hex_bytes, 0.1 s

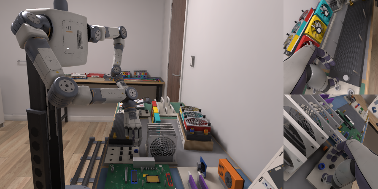R -14 435 912, 1 100 0, 26 0 -96, 36, tips 15 21 124, 24 72 126, 6 72 125, -10 40 66, -22 39 59. L -118 378 1406, 0 100 0, -67 0 74, 28, tips 15 -25 124, 24 -68 126, 6 -68 125, -10 -40 66, -21 -39 59. Base. Camera 1299, 1 22 97, 100 -3 0

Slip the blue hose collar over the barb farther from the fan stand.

80A80A8127FC8178139F5800800800800800800800800800800800800800800800800800800800800800B5A800800800800800800800800800800800800800800800800800800
